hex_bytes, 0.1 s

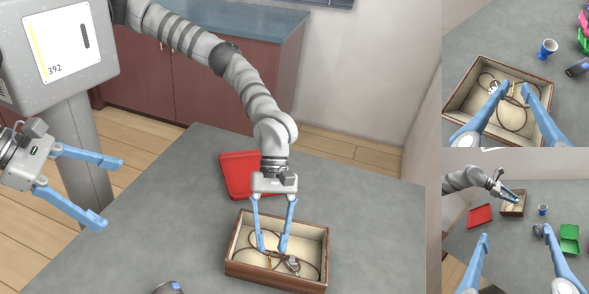R -204 435 435, 76 64 10, 3 12 -99, 124. L 119 619 457, -3 79 -62, -100 0 5, 28. Camera 692, 1 60 80, 100 -1 0

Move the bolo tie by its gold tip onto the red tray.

8008008008008008000007C77FD869800800800E73
